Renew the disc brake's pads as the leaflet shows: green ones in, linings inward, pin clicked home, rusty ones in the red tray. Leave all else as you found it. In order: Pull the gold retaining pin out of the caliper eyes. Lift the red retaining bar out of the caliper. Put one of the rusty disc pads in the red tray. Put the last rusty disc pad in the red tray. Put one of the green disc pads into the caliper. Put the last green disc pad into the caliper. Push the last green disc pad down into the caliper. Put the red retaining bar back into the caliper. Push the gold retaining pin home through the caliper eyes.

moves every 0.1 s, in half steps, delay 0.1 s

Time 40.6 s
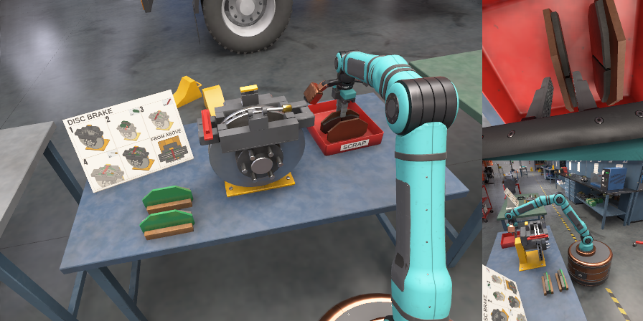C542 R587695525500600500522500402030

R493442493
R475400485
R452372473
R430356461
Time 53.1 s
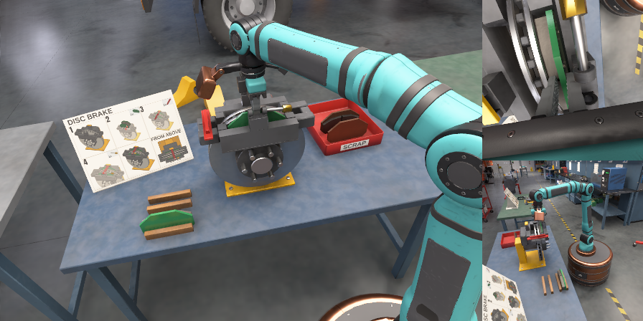C542 R498630439500600500516500401013

R502448498
R494406495
R483372490
R456370478500500500517
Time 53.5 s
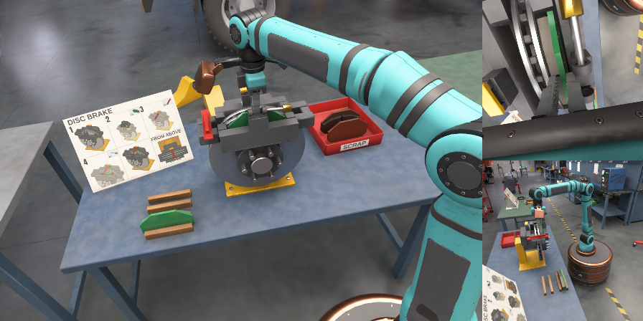C542 R497621439500600500516500401013

R419392462
R389438447
R367488439
R364534436
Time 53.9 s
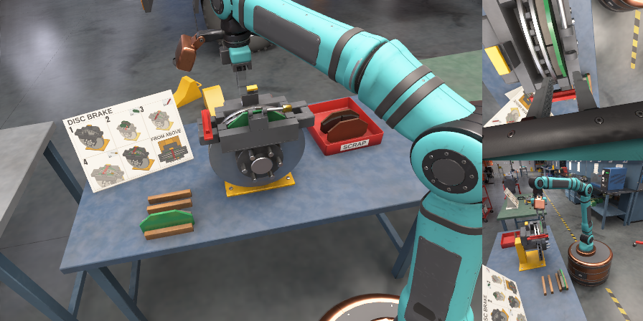C542 R484605433500600501516501401030

R365564438
R373584439
R379598444
R385608444
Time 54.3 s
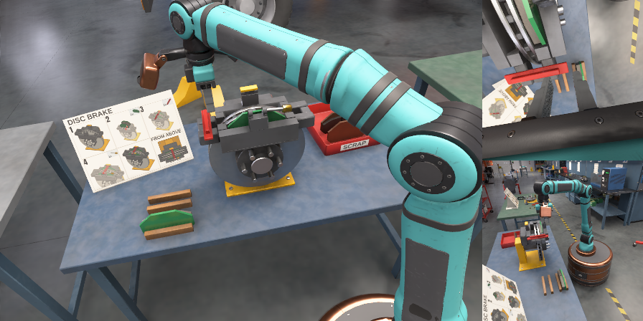C542 R460618423500600500516500401030

R391614449
R395622449
R400626452
R406632454
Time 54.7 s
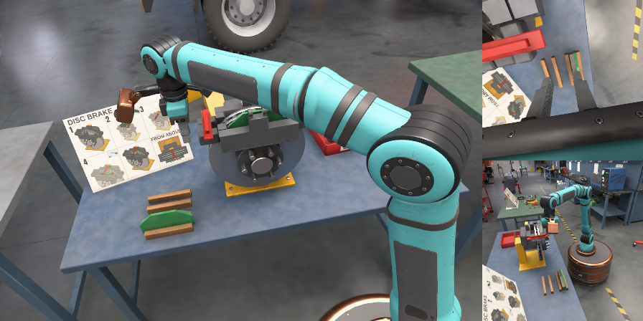C542 R442637415500600500516500401030

R412634457
R418638460
R421640462
R429636465
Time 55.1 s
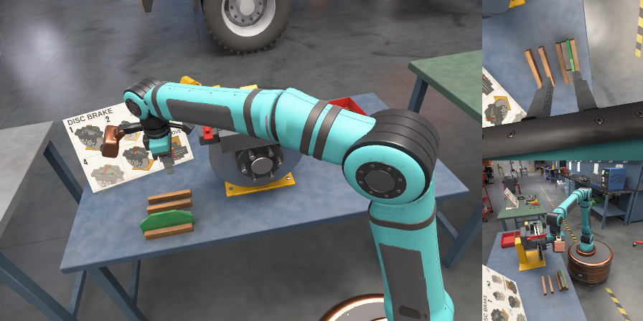C542 R430657409500600500516500401030

R439626470
R452604475
R468576483
R481548488
